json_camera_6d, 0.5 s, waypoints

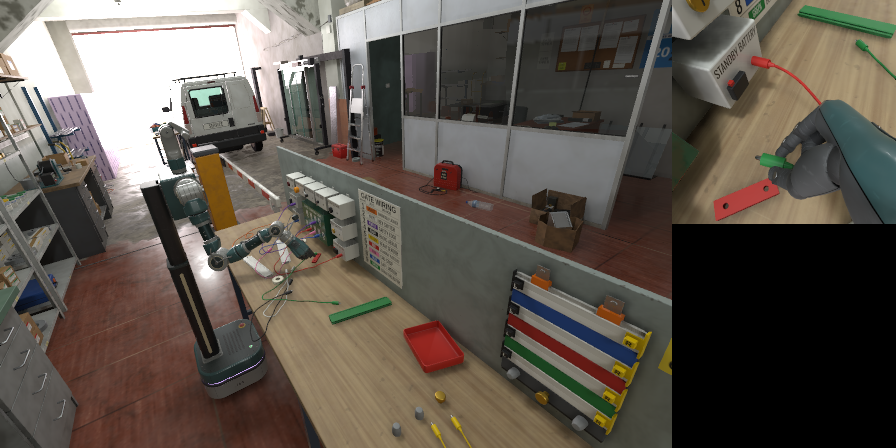R -118 152 1641, 50 47 72, 58 44 -69, 3, tips 14 34 125, 16 58 126, 7 45 63, -10 42 56, -22 41 51. Base. Camera 1763, -11 -89 -44
{"arm": {"position": [-0.118, 0.152, 1.641], "rotation": [0.646, -0.762, 0.052, 0.576, 0.441, -0.689], "gripper": 0.003, "thumb": [0.014, 0.034, 0.125], "index": [0.016, 0.058, 0.126], "middle": [0.007, 0.045, 0.063], "ring": [-0.010, 0.042, 0.056], "little": [-0.022, 0.041, 0.051]}, "base": [0.000, 0.000, 0.000]}

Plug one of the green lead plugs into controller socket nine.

{"arm": {"position": [-0.125, 0.092, 1.681], "rotation": [0.760, -0.644, -0.091, 0.492, 0.661, -0.566], "gripper": 0.000, "thumb": [0.018, 0.055, 0.118], "index": [0.019, 0.038, 0.118], "middle": [0.007, 0.045, 0.062], "ring": [-0.010, 0.044, 0.055], "little": [-0.021, 0.041, 0.052]}, "base": [0.000, 0.000, 0.000]}
